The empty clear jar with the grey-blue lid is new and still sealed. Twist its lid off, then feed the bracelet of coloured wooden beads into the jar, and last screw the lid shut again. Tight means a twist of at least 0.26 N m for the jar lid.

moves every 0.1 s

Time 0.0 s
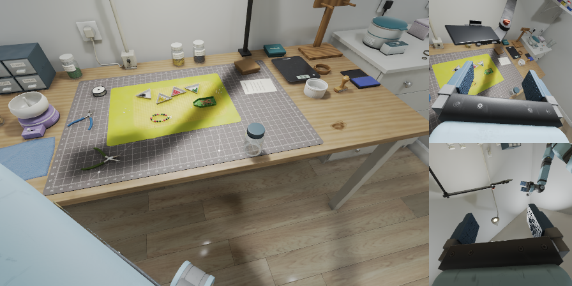C549 R595552320416507554446499416094e621616222 L445518368543529585590478462094e360580323

hold
R497502502498500499500 L504504503500501499500
R492507506494501498500 L509509506501502499500
R486512512490502496500 L516517511502504498500
R481516515486502494500 L523524516502506497500
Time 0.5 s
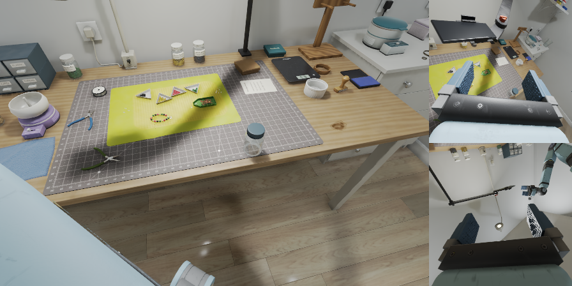C549 R591556324417517554445492417094e622615223 L451523372548527584587476458094e361583322

R478519517484503493500 L527528517503506497500
R477519518484503493500 L527529516503506497500
R477519517484503492500e503488517 L527530514503507497500e511524493
R478519517484504492500e501489519 L526531513504507498500e512525492
R478519518484505492500 L526532512504506498500e512523492
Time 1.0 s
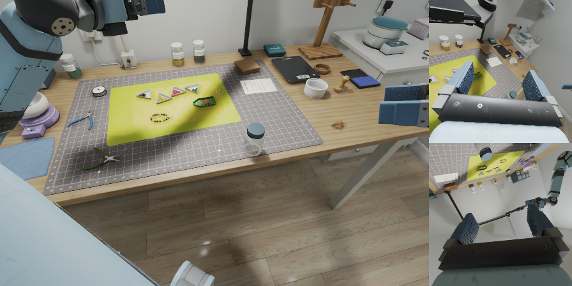C549 R578566333425544549437476426094e625608231 L465540380559519579581475446094e366594319

R478519517484505493500 L527533510504506499500e511521491
R478518516484506493500 L526534508504507500500e511520491
R478518517485506492500 L525534506504507500500e510519490
R478518517486506491500 L525535505504507500500e509517490
R479518517486507491500 L525535504504508500500e508515491
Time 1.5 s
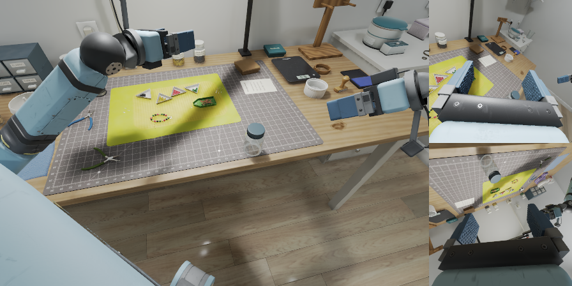C549 R566577343439568541425467442094e623601244 L480559384568513572573480435094e372605314

R479518517486508491500 L525536502504508500500e507512492
R479518517486508491500 L524536500504508501500e505509493
R478518516487508491500 L523536498503508501500e503506494
R478518516487508491500 L523536497503509501500e499501498
R478518517487509491500 L523537495504509501500e493491505
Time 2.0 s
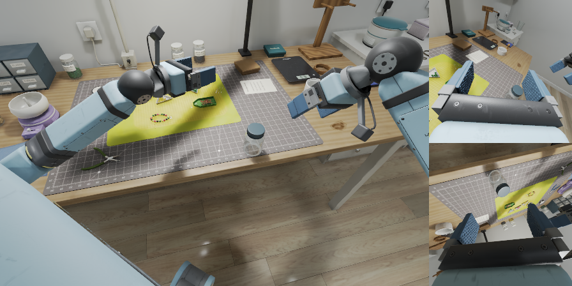C549 R554587352458586528412468464094e615594258 L493579383579510561562485423094e374610311

R479517517488509490500 L522537494504510501500e492487509
R479517516489509489500 L521537492504510502500e493485511
R479517516489510489500 L520537490504510502500
R479517516490510489500 L519537488503511501500
R479517516490510489500 L519537487503512501500
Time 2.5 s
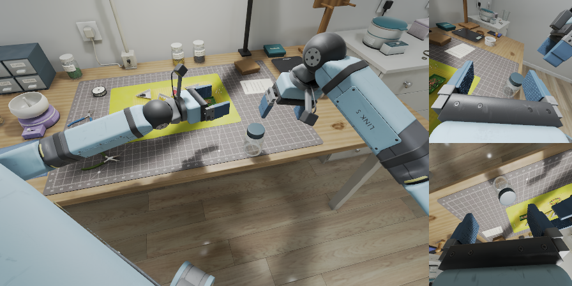C549 R542597361481597514402482487094e602586273 L505600378589508545546493411094e372604316

R479516516490510489500 L518537486503512502500
R478516516491510489500e469477524 L517537485502512502500
R481514514492509490500e475473521 L515537483502513502500
R487510511494507492500e482475516 L514537482502513501500
R493506507497513496500e488485510 L512532484502511501500
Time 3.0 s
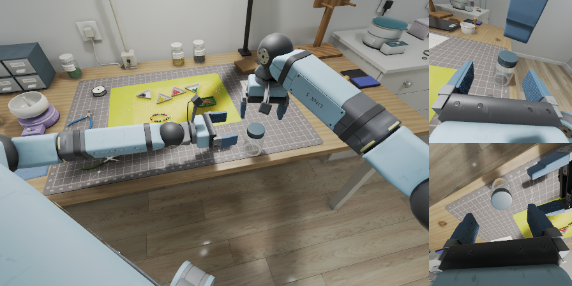C549 R533604369500600500400500506094e587574284 L514620369597508524524498403094e375598326

R497502502499523499500 L509524487502509501500
R499500500500535500500e500497501 L505514492501506501500
R500500500500546500500 L502506497
R500499500500552500500e500501500
R499500500500553500500e502497500
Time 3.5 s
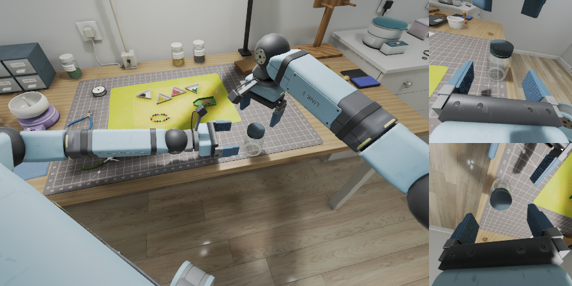C549 R532605369500600500435500576094e585573285 L516625366598509517517500402094e377596330

R500500500500554500500
R500500500500553500500e500500500
R500500500500545500500e502496501
R500499500500533500500
R500500499500519500500
